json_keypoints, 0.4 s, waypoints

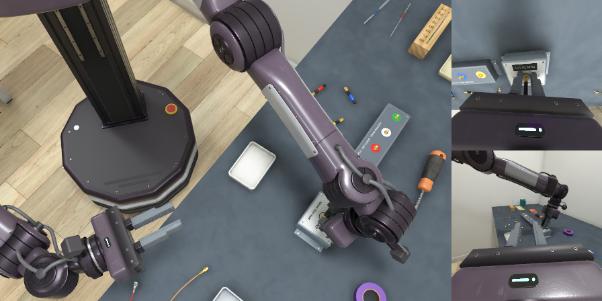R 554 169 196, -25 97 0, 96 25 12, 24. L 590 474 52, -25 -14 -96, 47 -88 1, 17. Camera 736 222 869, -38 9 -92, 22 98 0
{"right": {"points": [584.2, 53.2, 195.9, 532.8, 163.8, 192.9, 575.1, 174.8, 198.3]}, "left": {"points": [619.7, 490.4, 166.8, 598.9, 457.4, 51.8, 581.3, 490.2, 51.6]}}

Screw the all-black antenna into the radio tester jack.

{"right": {"points": [584.2, 53.2, 195.5, 532.8, 163.8, 192.6, 575.1, 174.8, 198.0]}, "left": {"points": [620.3, 490.7, 167.1, 595.4, 465.7, 52.0, 585.9, 483.5, 52.0]}}
